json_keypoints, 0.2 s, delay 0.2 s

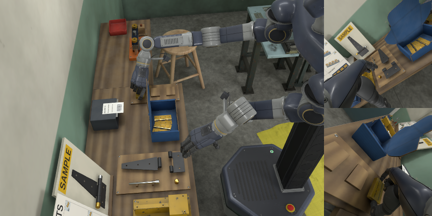R 683 -182 18, 29 -2 -96, 6 100 0, 36, tips 15 11 115, 15 81 114, 7 44 65, -10 41 58, -21 41 52. L 455 233 156, 0 0 -100, -100 0 0, 96, tips 15 12 123, 21 -106 124, 4 -106 125, -13 -107 122, -28 -104 102. Base. Camera 574 840 1102, 1 -65 -76, -100 5 -5
{"right": {"points": [647.4, -179.8, 132.6, 680.9, -209.8, 17.9, 684.3, -153.8, 17.9], "thumb": [14.7, 11.4, 114.7], "index": [14.9, 81.5, 114.1], "middle": [6.7, 43.6, 64.6], "ring": [-9.7, 40.9, 57.6], "little": [-21.5, 40.8, 52.4]}, "left": {"points": [455.7, 233.1, 276.2, 397.5, 233.3, 156.3, 513.5, 233.3, 156.1], "thumb": [15.1, 12.0, 123.1], "index": [21.1, -105.7, 124.2], "middle": [4.0, -106.2, 125.3], "ring": [-12.5, -106.9, 121.5], "little": [-28.2, -104.4, 102.2]}, "base": [0.0, 0.0, 0.000]}

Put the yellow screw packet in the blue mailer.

{"right": {"points": [642.6, -192.9, 160.9, 676.5, -215.7, 46.2, 679.0, -174.3, 46.2], "thumb": [15.0, 19.8, 113.8], "index": [15.8, 73.5, 112.6], "middle": [6.6, 44.6, 62.9], "ring": [-10.6, 43.5, 55.3], "little": [-21.4, 41.7, 50.6]}, "left": {"points": [455.4, 233.4, 276.2, 397.3, 233.5, 156.3, 513.3, 233.5, 156.1]}, "base": [-0.1, 0.2, 0.000]}
